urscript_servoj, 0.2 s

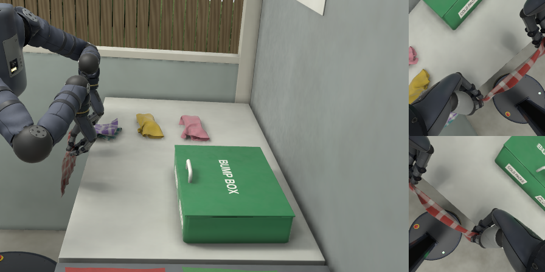R joints 55 36 -75 129 62 -96 74, 314 -74 128, -56 -4 -83, 81 21 -55, 0, tips 14 39 126, 21 53 126, 4 52 126, -13 47 122, -27 49 109. L joints 49 50 -69 137 61 -95 78, 297 133 128, -56 -5 -83, -83 7 55, 0, tips 15 -37 125, 21 -51 126, 3 -49 126, -12 -47 122, -27 -48 109. Torso joints 747. Base. Camera 684 -1540 832, 3 92 -39, 100 0 8
servoj([0.9566, 0.6323, -1.3006, 2.2434, 1.0789, -1.6823, 1.2949]) # right
rq_move(255) # right
set_thumb([0.014, 0.039, 0.126]) # right
set_index([0.021, 0.053, 0.126]) # right
set_middle([0.004, 0.052, 0.126]) # right
set_ring([-0.013, 0.047, 0.122]) # right
set_little([-0.027, 0.049, 0.109]) # right
servoj([0.8510, 0.8640, -1.2078, 2.3827, 1.0659, -1.6544, 1.3591]) # left
rq_move(255) # left
set_thumb([0.015, -0.037, 0.125]) # left
set_index([0.021, -0.051, 0.126]) # left
set_middle([0.003, -0.049, 0.126]) # left
set_ring([-0.012, -0.047, 0.122]) # left
set_little([-0.027, -0.048, 0.109]) # left
set_torso([0.747])
set_base([0.000, 0.000, 0.0000])

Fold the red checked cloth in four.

servoj([0.9195, 0.6338, -1.3285, 2.1915, 1.0251, -1.6317, 1.2518]) # right
set_thumb([0.017, 0.063, 0.117]) # right
set_index([0.020, 0.039, 0.122]) # right
set_middle([0.005, 0.045, 0.123]) # right
servoj([0.8081, 0.8648, -1.2375, 2.3331, 0.9991, -1.6012, 1.3202]) # left
set_thumb([0.017, -0.059, 0.116]) # left
set_index([0.020, -0.038, 0.121]) # left
set_middle([0.004, -0.043, 0.122]) # left
set_ring([-0.012, -0.048, 0.122]) # left
set_little([-0.028, -0.049, 0.109]) # left
set_base([0.000, 0.000, -0.0003])
